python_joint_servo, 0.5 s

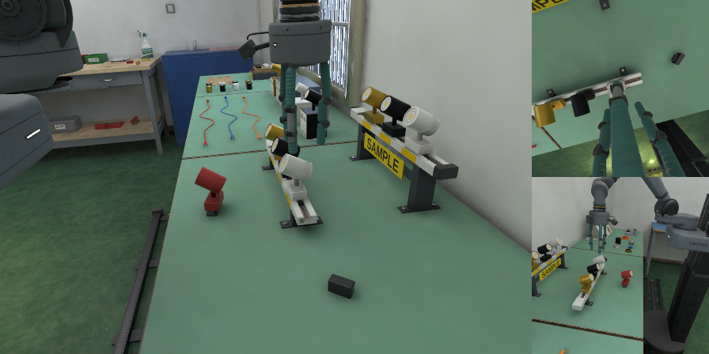R joints -25 0 35 103 -11 48 -15, 543 229 170, 0 2 -100, 45 -89 -1, 61. Torso joints 843. Camera 411 -356 382, 10 90 -44, 99 -13 -5
arm.servo_j([-0.439, 0.007, 0.614, 1.798, -0.199, 0.842, -0.270])
arm.gripper.move(0.061)
torso.move(0.843)

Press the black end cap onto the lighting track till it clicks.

arm.servo_j([-0.428, 0.149, 0.585, 1.914, -0.186, 0.753, 0.164])
